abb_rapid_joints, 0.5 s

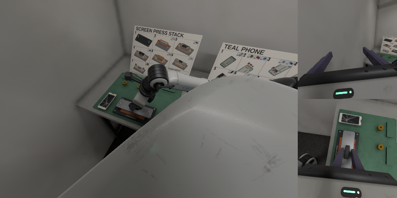R joints 18 50 -29 137 -135 90 28, 404 -200 53, 41 18 -89, 43 -90 1, 30. L joints 6 44 70 134 -80 89 -4, 361 385 427, 91 -41 -11, -41 -91 0, 128. Torso joints 346. Base. Head -42 52. Camera 125 -50 506, 45 -41 -79, -68 -74 0
T_ROB_R: MoveAbsJ [18.4,50.4,-29.3,136.6,-134.9,89.7,28.5], vmax, fine, tool0;
T_ROB_R: g_MoveTo 29.8;
T_ROB_L: MoveAbsJ [5.9,43.9,69.9,134.2,-80.3,88.9,-3.7], vmax, fine, tool0;
T_ROB_L: g_MoveTo 128.0;
Set_torso [346.5];
Set_base [0.0,0.0,0.0];
Set_head [-42.5,52.4];

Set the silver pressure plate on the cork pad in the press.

T_ROB_R: MoveAbsJ [17.8,50.6,-29.4,136.4,-135.3,89.1,28.3], vmax, fine, tool0;
T_ROB_R: g_MoveTo 0.0;
Set_base [0.2,-0.2,0.0];
Set_head [-42.4,52.4];
